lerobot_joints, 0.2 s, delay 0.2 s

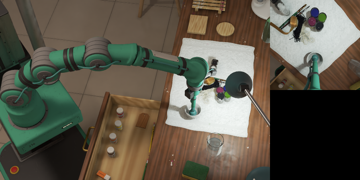R joints -59 49 19 48 -21 76 119, 421 610 117, 0 0 -100, 99 16 0, 40. Torso joints 470. Camera 1255 -98 1787, -52 27 -81, 54 84 -7
{"j1.pos": -59.2, "j2.pos": 48.6, "j3.pos": 18.8, "j4.pos": 48.4, "j5.pos": -21.1, "j6.pos": 75.9, "j7.pos": 118.6, "grip.pos": 100, "t1.pos": 470.0}

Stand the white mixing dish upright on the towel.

{"j1.pos": -59.3, "j2.pos": 44.9, "j3.pos": 19.5, "j4.pos": 50.7, "j5.pos": -21.0, "j6.pos": 75.0, "j7.pos": 119.1, "grip.pos": 100, "t1.pos": 470.2}
